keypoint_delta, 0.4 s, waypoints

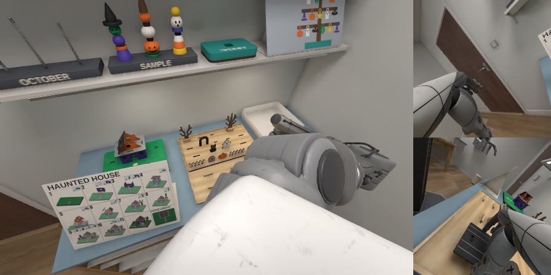R 278 723 502, -4 100 -1, -94 -4 -33, 52, tips 11 5 134, 17 97 136, 7 47 73, -11 44 65. L -586 528 -133, -39 89 24, 75 46 -47, 104, tips 9 10 133, 25 -112 135, 6 -113 135, -11 -113 131. Base. Head -58 47. Camera 1570, 0 73 68, 100 0 0

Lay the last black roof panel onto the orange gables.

R507413507467502485494493499t500516500i500486500m500500496r500501497 L500500499 B500500500
